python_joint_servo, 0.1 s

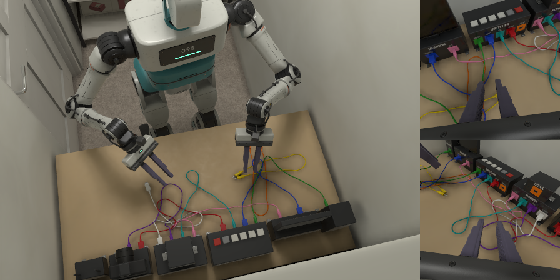R joints 6 39 -1 133 50 -74 0, 487 -209 938, 67 41 -61, 53 -85 1, 28. L joints 53 27 -47 109 41 -93 35, 562 95 942, 53 -20 -82, -35 -94 0, 25. Torso joints 343. Base. Camera 867 -264 2255, -33 18 -93, 37 93 5
right.servo_j([0.100, 0.676, -0.011, 2.314, 0.873, -1.297, 0.001])
right.gripper.move(0.028)
left.servo_j([0.931, 0.476, -0.815, 1.905, 0.719, -1.619, 0.613])
left.gripper.move(0.025)
torso.move(0.343)
base.move(0.000, 0.000, 0.000)

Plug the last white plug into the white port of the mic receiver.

right.servo_j([0.213, 0.782, -0.016, 2.112, 1.272, -1.332, -0.366])
